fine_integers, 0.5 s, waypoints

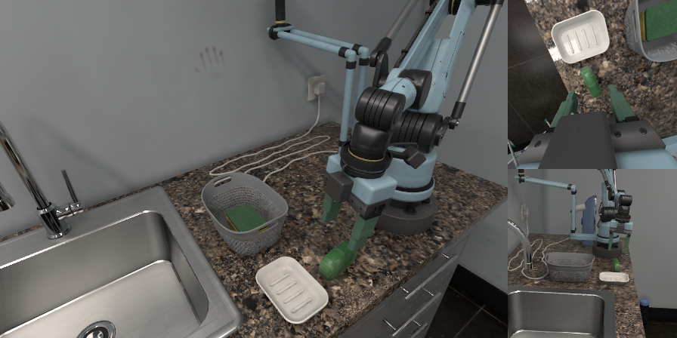R 236 44 115, 8 -9 -99, -13 -99 8, 60. Camera 534 279 461, -42 -74 -52, -85 53 -7
23567,4398,11460,30484,-1918,1383,6000

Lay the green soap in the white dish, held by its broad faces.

23436,4279,7988,31345,1581,-13,6000
